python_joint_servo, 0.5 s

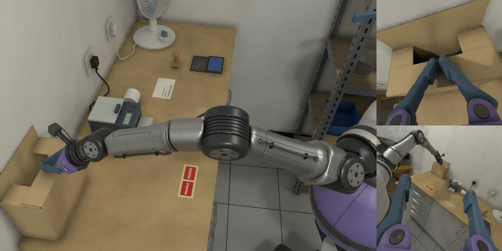R joints 59 37 0 140 -74 69 14, 282 -115 428, 18 98 -7, 98 -18 4, 100. L joints -37 132 -21 61 -47 11 29, 541 824 199, 58 58 -58, 71 -70 0, 2. Torso joints 180. Camera -149 852 965, 56 -40 -72, -58 -81 1
right.servo_j([1.025, 0.654, -0.005, 2.438, -1.293, 1.198, 0.246])
right.gripper.move(0.100)
left.servo_j([-0.648, 2.306, -0.375, 1.069, -0.824, 0.197, 0.507])
left.gripper.move(0.002)
torso.move(0.180)

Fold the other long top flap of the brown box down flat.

right.servo_j([1.024, 0.654, -0.006, 2.440, -1.294, 1.198, 0.247])
left.servo_j([-0.439, 2.402, -0.513, 1.247, -0.878, 0.209, 0.579])
left.gripper.move(0.043)
